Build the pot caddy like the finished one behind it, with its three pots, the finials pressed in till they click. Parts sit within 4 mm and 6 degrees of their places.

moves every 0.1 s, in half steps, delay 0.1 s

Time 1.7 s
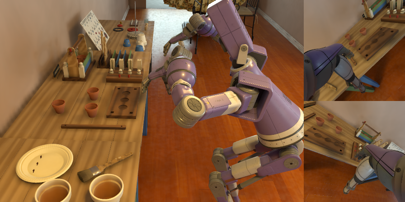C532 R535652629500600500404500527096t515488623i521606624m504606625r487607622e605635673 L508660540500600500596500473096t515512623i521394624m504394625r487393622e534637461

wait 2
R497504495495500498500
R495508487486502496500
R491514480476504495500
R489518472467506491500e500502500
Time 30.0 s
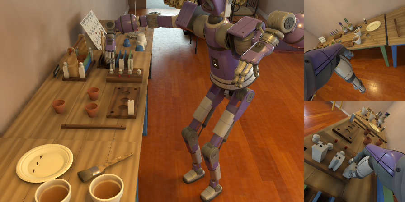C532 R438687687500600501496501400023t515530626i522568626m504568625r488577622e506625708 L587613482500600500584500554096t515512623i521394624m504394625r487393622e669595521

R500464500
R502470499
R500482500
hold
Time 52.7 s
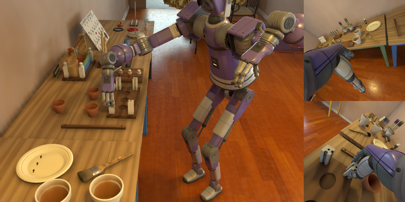C532 R451690563505600500500500400028t512529626i523573626m503572624r488577622e490647646 L587613482500600500584500554096t515512623i521394624m504394625r487393622e669595521

Rt499492499i499504500m500506501
Rt498495499
Rt499499499i499500500m500502501
Ri499500500m501500501
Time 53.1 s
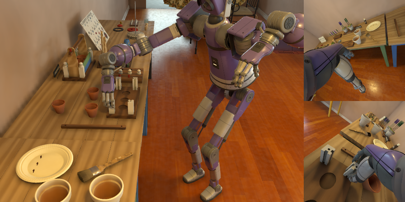C532 R451691563505600500499500400044t510519625i522578626m503578625r488577622e490647646 L587613482500600500584500554096t515512623i521394624m504394625r487393622e669595521

hold
Rt500501500
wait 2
R502480499t505505501i500494500m500494500r500494500
R501462502i500488500m500488500r500489500
R498456513t504505500i500487500m500487500r500489500
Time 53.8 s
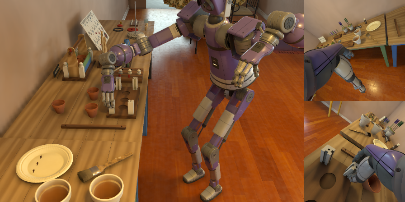C532 R451689563505600500500500400040t511521624i521577626m504577626r488576622e489646646 L587613482500600500584500554096t515512623i521394624m504394625r487393622e669595521

R497466531t501506500i500493500m500494500r500495500
R496476562500502500500t501503499i500498499m500500499r500495500
R496482590500504500500t501510498i500495499m500498499r500499500
R496488606500514500500t501510498i499494499m500497499r500499500
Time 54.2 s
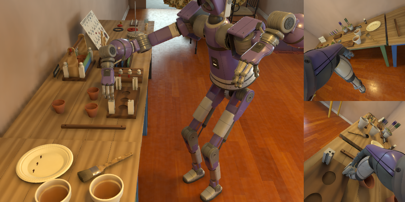C532 R451682569504600499499499400023t515528625i521565626m504566626r488566622e488644653 L587613481500600500584500554096t515512623i521394624m504394625r487393622e669595521

R495490618502528499500t500501500i500499500m500499500
R496494619502534499500t500505499i500497499m500497500
R497496617500534500500t499494501i500503500m500500501
R497498621500534500500m500499500e538466619
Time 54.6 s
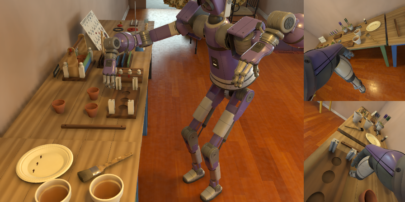C532 R450680592504600499483500401014t515534623i521562625m504565625r488564622e492644675 L587613482500600500584500554096t515512623i521394624m504394625r487393622e669595521

R498498618500534500500i500503501
R499500620500536500500
R501502619500534500500
R504504620502534499500
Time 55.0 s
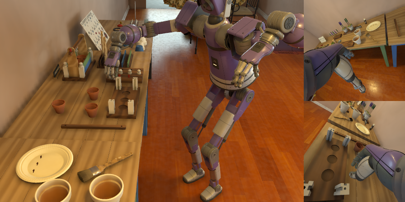C532 R449679616503600498459499409019t515530624i521564625m504564625r488564622e501636699 L587613482500600500584500554096t515512623i521394624m504394625r487393622e669596521

R504504620503534501500
R506506616503534501500
R508510620500534500500
R508512620500534500500e544384521
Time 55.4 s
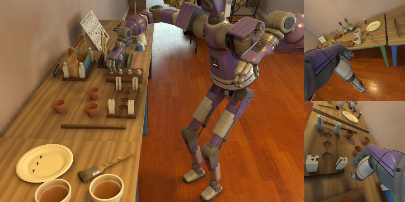C532 R450680641502600499438500421019t515530624i521564625m504564625r488564622e511613714 L587613482500600500584500554096t515512623i521394624m504394625r487393622e669596521

R507512618501534502500e537410509
R505512619503536501500
R504514617502534499500
R504514620502536499500
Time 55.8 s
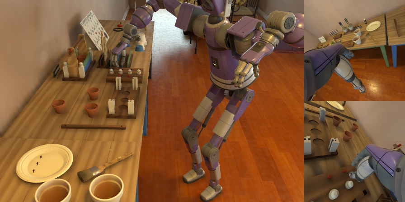C532 R452683665501600498421500439019t515530624i521564625m504564625r488564622e519593717 L587613482500600500584500554096t515512623i521394624m504394625r487393622e669595521

R503512618501534502500
R502512621503534501500
R503512618502534499500
R503514618502534499500
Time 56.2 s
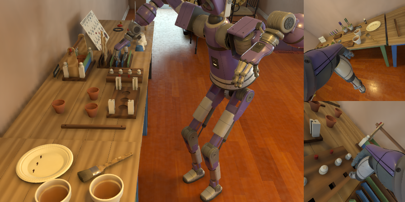C532 R453685689500600499408500460019t515530624i521564625m504564625r488564622e526588719 L587613482500600500584500554096t515512623i521394624m504394625r487393622e669595521

R501514619503534501500
R501516619503534501500
R500516617502534499500
R500518610502532499500
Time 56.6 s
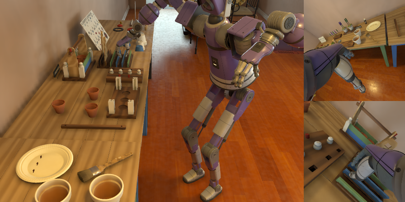C532 R453688713500600499401500484019t515530624i521564625m504564625r488564622e532591723 L587613482500600500584500554096t515512623i521394624m504394625r487393622e669595521

R499518595501528502500
R498520570501518502500
R500518544
R501510522
